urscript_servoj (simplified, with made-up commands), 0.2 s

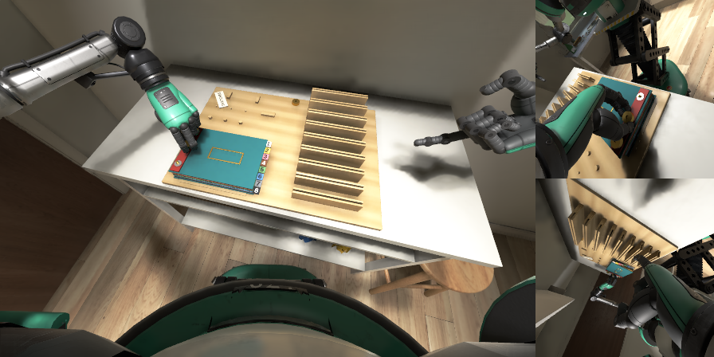R joints -10 55 36 110 -52 89 -56, 401 -306 238, 32 91 27, -7 31 -95, 56, tips 17 21 106, 26 143 97, 6 40 64, -10 38 59, -21 38 54. L joints 80 52 -76 85 115 -98 -103, 449 222 65, -1 0 -100, 74 67 0, 17, tips 15 -31 124, 24 -64 125, 6 -62 125, -10 -42 56, -22 -42 51. Torso joints 234. Base. Head 1 52. Camera 131 2 447, 49 1 -87, 2 -100 0
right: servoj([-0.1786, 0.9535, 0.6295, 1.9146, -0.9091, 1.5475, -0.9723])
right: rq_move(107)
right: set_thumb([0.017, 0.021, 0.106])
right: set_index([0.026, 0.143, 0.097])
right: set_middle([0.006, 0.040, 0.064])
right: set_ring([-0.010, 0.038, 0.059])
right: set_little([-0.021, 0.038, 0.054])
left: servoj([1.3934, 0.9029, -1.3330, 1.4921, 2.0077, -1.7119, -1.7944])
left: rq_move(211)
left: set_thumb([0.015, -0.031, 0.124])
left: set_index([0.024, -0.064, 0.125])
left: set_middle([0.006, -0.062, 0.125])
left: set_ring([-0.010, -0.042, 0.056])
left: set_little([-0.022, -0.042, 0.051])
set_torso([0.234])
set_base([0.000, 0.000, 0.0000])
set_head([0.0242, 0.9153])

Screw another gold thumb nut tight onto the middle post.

right: servoj([-0.1796, 0.9525, 0.6312, 1.9163, -0.9094, 1.5477, -0.9716])
right: rq_move(108)
right: set_middle([0.005, 0.040, 0.065])
right: set_ring([-0.010, 0.038, 0.060])
right: set_little([-0.020, 0.037, 0.054])
left: servoj([1.3762, 0.9422, -1.3162, 1.5265, 2.0201, -1.6502, -1.7069])
left: rq_move(212)
left: set_thumb([0.015, -0.030, 0.124])
left: set_index([0.024, -0.065, 0.125])
left: set_middle([0.006, -0.063, 0.125])
left: set_ring([-0.010, -0.042, 0.057])
left: set_little([-0.021, -0.042, 0.051])
set_base([0.000, 0.000, -0.0001])
set_head([0.0252, 0.9137])
